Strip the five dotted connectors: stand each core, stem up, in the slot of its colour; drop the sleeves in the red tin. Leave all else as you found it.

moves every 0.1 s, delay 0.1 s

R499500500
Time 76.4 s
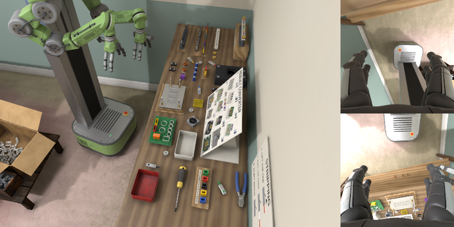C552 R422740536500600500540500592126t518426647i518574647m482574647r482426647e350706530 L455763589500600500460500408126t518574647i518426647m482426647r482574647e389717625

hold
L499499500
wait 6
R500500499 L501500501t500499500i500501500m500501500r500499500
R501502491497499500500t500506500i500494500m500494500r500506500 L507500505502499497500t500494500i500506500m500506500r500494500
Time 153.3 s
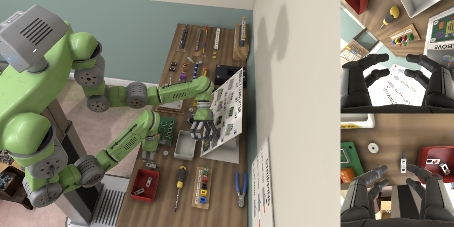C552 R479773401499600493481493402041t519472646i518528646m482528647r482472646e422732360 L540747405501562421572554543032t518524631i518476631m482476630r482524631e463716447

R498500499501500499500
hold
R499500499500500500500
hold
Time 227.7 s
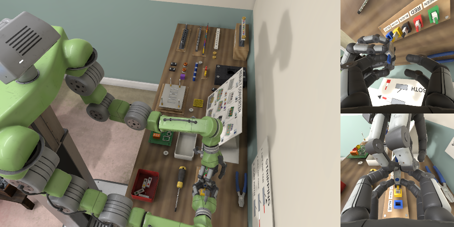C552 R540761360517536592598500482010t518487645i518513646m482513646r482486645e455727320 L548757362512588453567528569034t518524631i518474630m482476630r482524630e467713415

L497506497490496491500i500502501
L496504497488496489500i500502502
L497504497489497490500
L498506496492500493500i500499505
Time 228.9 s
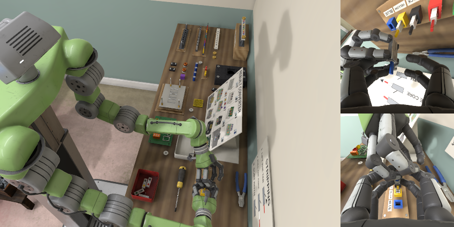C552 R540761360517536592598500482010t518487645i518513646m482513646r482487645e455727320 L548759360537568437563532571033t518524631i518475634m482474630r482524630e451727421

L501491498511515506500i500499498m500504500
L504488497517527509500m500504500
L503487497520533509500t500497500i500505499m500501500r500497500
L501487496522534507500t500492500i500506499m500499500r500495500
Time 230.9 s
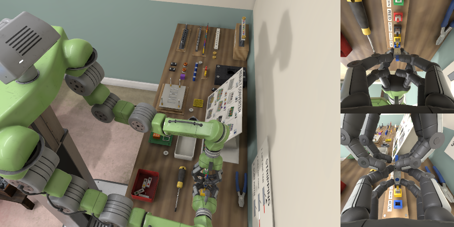C552 R540761360517536592598500482010t519487645i518513646m482513646r482486645e455726320 L540754360494594466598500482011t518509631i518483631m482476631r482504630e473708409

Lt500489491i500521488m500522489r500482486
Lt500488491i500518489m500519490r500484487
Lt500487491i500516491m500516492r500485490
Li500517491m500515493
Lt500486491i500517490m500516493r500484489
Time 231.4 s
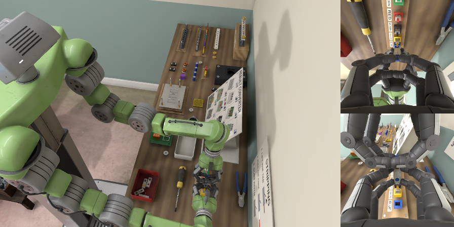C552 R540761360517536592598500482010t519487645i518513646m482513646r482486645e455726320 L540754360494594466598500482002t518508629i518491627m482486626r482497626e473708409

Li500518490m500517492r500483488
Lt500485490i500518489m500517491
Lt500489492i500514492m500513493r500487490
Lt500496498i500505498m500505498r500495497
Lt500501500i500500499m500500499r500501500
Lt500502500i500499500m500499500
Lt500502499i500498499m500499499r500502499
Ri499467481m499466480r499532483 Lt500502499i500497500m500498499r500503499
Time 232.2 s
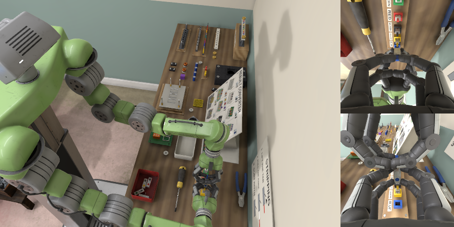C552 R540761360517536592598500482010t519487645i518513646m482513646r482486645e455726320 L540754360494594466598500482004t518509631i518490628m482484628r482498628e473708409

Ri499467481m499466480r499532483 Lt500506500i500494501m500495500r500508500
Ri499467480m499466479r499532482 Lt500513500i500488502m500488502r500520502
Ri499467481m499467480r499532482 Lt500513502i500488502m500487502r500522503
Ri499467481m499467480r499532482 Li500492502m500491502r500518503
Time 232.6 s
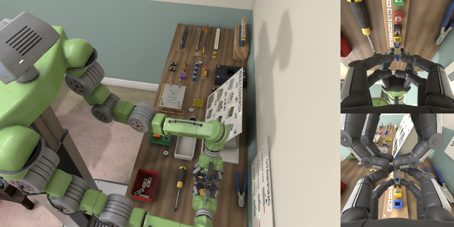C552 R540761360517536592598500482010t519487645i518513646m482513646r482486646e455726320 L540754360494594466598500482016t518516630i518484629m482480628r482506628e473708409

Ri499467481m499467480r499532482 Lt500503501m500497501r500510501
Ri499467480m499467480r499532482 Lm500502501
Ri499467480m499467480r499532482 Lt501499499m500504500r500502500
Ri499467481m499467480r499532482 Lm500504500
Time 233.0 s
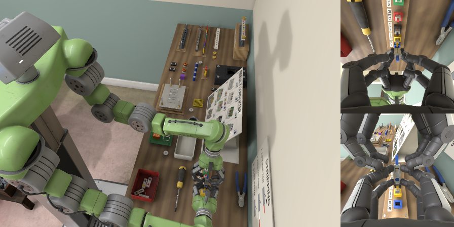C552 R540761360517536592598500482010t519487645i518513646m482513646r482486646e455726320 L540754360494594466598500482032t518524632i518476631m482472630r482523630e473708409

Ri499467481m499467480r499532482 Lm500503500
Ri499467481m499467480r499532482
Ri499467480m499467480r499532482
Ri499467480m499467480r499532482
Ri499467481m499467480r499532482 L499498501
Ri499467481m499467480r499532482 L500494502500497501500
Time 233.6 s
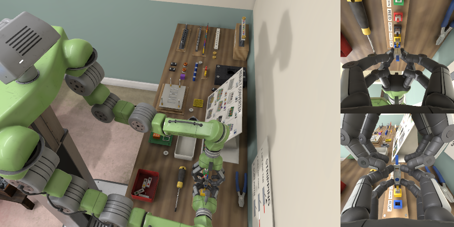C552 R540761360517536592598500482010t519487645i518513646m482513646r482486646e455726320 L540754360494594466598500482032t519524631i518476631m482476630r482524630e473708409

Ri499467481m499467480r499532482 L501491502499492502500
Ri499467480m499467480r499532482 L504494502498481504500
Rt501523487i499467480m499467480r499532482 L506498502497470506500
Ri499467480m499467480r499532482 L507501502495462508500
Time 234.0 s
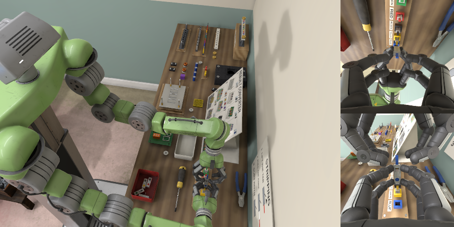C552 R540761360517536592598500482010t519487645i518513646m482513646r482486646e455726320 L541752361496593464600503496032t519524631i518476631m482476630r482524630e473707410

Ri499467481m499467480r499532482 L508501502494460509500
Ri499467481m499467480r499532482 L508501502493462509500
Rt499523488i499467480m499467480r499532482 L508501501493466509500
Ri499466480m499467480r499532482 L505501501494474507500
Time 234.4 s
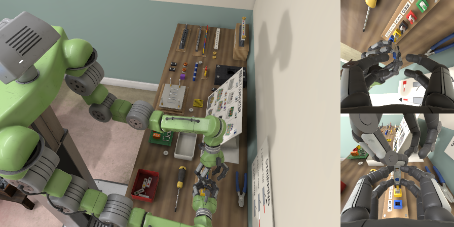C552 R540761360517536592598500482010t520487645i518513646m482513646r482486646e455726320 L545752361506590457585517549032t519524631i518476631m482476630r482524630e469709412

Ri499466480m499467480r499532482 L503500501496484505500
Ri499467481m499467480r499532482 L501500501498492502500
Ri499467481m499467480r499532482
Ri499467481m499467480r499532482 L498499500
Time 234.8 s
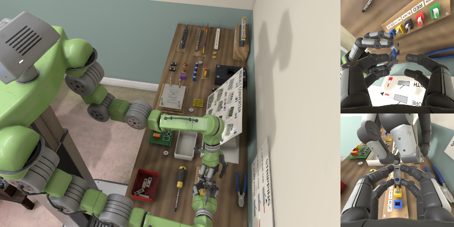C552 R540761360517536592598500482010t519487645i518513646m482513646r482486646e455726320 L548753361511588454567527569032t519524631i518476631m482476630r482524630e468710414

Ri499467480m499467480r499532482
Ri499467480m499467480r499532482
Ri499467481m499467480r499532482
Ri499467481m499467480r499532482
Ri499467481m499467480r499532482
Ri499467480m499467480r499532482
Ri499467480m499467480r499532482
Ri499467481m499467480r499532482 L499500501
Ri499467481m499467480r499532482 L499505501
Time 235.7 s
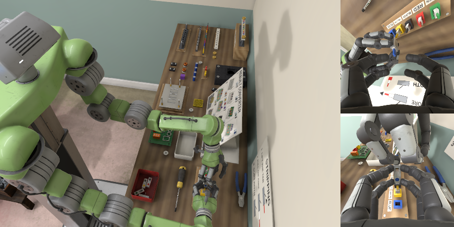C552 R540761360517536592598500482010t519487645i518513646m482513646r482486646e455726320 L548752361511588454567527569032t519524631i518476631m482476630r482524630e468710414

Ri499467481m499467480r499532482 L499509501500501501500
Ri499467481m499467480r499532482 L499509503
Ri499467481m499467480r499532482 L500506505
Ri499467480m499467480r499532482 L499505505
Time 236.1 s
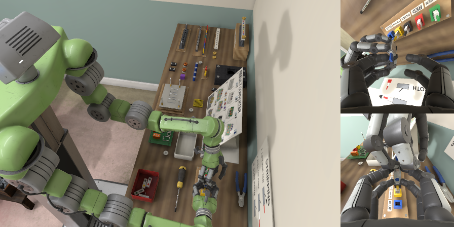C552 R540761360517536592598500482010t519487645i518513646m482513646r482486646e455726320 L548756362510588454568528568032t519524631i518476631m482476630r482524630e468711414

Ri499467480m499467480r499532482 L499506504
Ri499467481m499467480r499532482 L498508501
Ri499467481m499467480r499532482 L498510498499499499500
Ri499467480m499467480r499532482 L497509497495498495500i500503500
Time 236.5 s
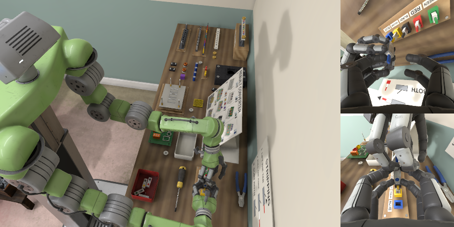C552 R540762360516536592598501482010t519487645i518513646m482513646r482486646e455726320 L548758362510588454568528568034t519524631i518474630m482476630r482524630e468712414

Ri499466480m499467480r499532482 L497506498491496490500
Ri499466480m499467480r499532482 L497505498489495489500i500502502m500499501
Ri499466480m499467480r499532482 L497505497489497490500
Ri499466480m499466480r499532482 L497506496491500493500i500501504
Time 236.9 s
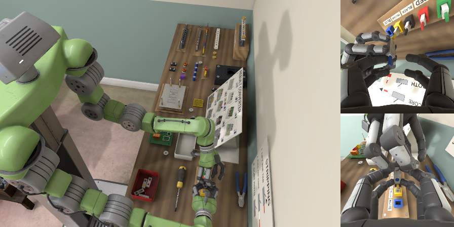C552 R540762360516536592598501482010t519487645i518514646m482513646r482486646e455726320 L548758361523579443567529568031t519524631i518477627m482476630r482524630e461719417

Ri499466480m499467480r499532482 L498508495494503496500i500499506
Rt501523488i499466480m499467480r499532482 L499510494496505499500
Ri499466480m499467480r499532482 L499511494497504499500i500496507
Rt500522488r500533481 L498510498497496497500i500495508
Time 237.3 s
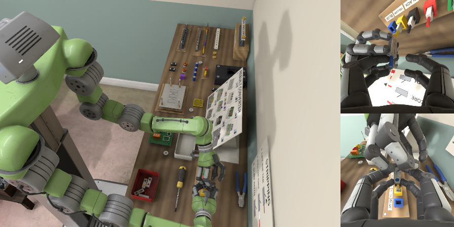C552 R540763359516536592598501482010t519487645i518514646m482513646r482486646e455726320 L548758359523573436572532562028t519524631i518480626m482476631r482524630e459722419

L496509502496487495500i500494509
L495506503496481495500
L495503503497482496500m500501500
L497498501503498501500
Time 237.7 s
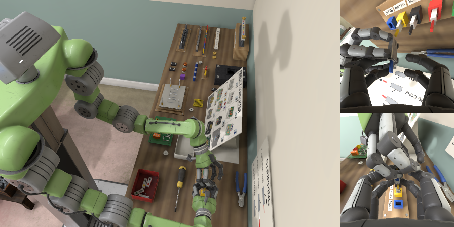C552 R540762360516536592598501482010t519487645i518513646m482513646r482486646e455727320 L548759360536569437563532571032t519524631i518476633m482474631r482524630e452726420

L501493498511515506500i500497502
L504490496517527509500i500497501m500502500
L503488496520533509500t500497500i500507498m500501500r500497500
L501487496521534507500t500495500i500493500m500499500r500495500
